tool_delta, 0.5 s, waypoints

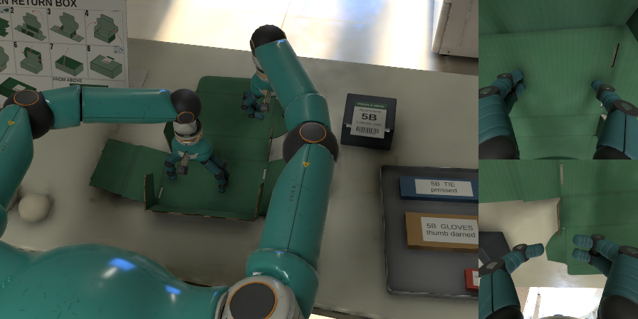R 24 956 978, 3 99 12, -98 1 18, 39, tips 0 -28 129, 12 28 130, -12 28 130. L -159 1043 867, 1 100 0, -96 0 27, 106, tips 0 62 146, 12 -61 146, -12 -61 146. Base. Camera 1061, -4 75 66, 100 6 0

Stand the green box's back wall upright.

R507503565500500500486t500506500i500490500m500492500 L503501514501502500485t500496501i500502500m500500501 B500500500
